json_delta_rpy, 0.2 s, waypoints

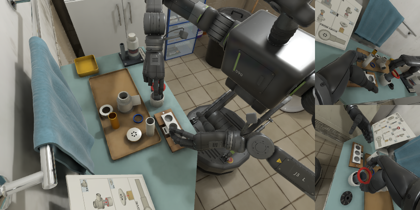R 442 -177 875, 0 0 -100, 54 84 0, 54, tips 15 11 124, 24 80 125, 6 79 125, -10 41 59, -22 40 54. L 454 12 875, -2 -94 -34, -100 2 0, 96, tips 15 12 123, 21 -106 124, 4 -106 125, -13 -107 122, -28 -104 102. Base. Camera 714 182 1392, -35 -45 -82, -82 57 4

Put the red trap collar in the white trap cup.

{"right": {"position": {"x": 0.1, "y": 0.2, "z": -15.1}, "rotation": {"roll": -0.2, "pitch": -0.4, "yaw": 0.5}, "grip": 0.40, "thumb": {"thumb_x": -0.5, "thumb_y": 6.0, "thumb_z": 0.4}, "index": {"index_x": 0.3, "index_y": -3.4, "index_z": 0.5}, "middle": {"middle_x": 0.1, "middle_y": -1.9, "middle_z": 0.3}, "ring": {"ring_x": -0.2, "ring_y": 0.2, "ring_z": -0.2}, "little": {"little_x": 0.5, "little_y": -0.1, "little_z": -0.1}}, "left": {"position": {"x": 0.0, "y": 0.2, "z": -0.1}}, "base": {"forward": 0.1, "left": 0.0, "turn_left": 0.0}}
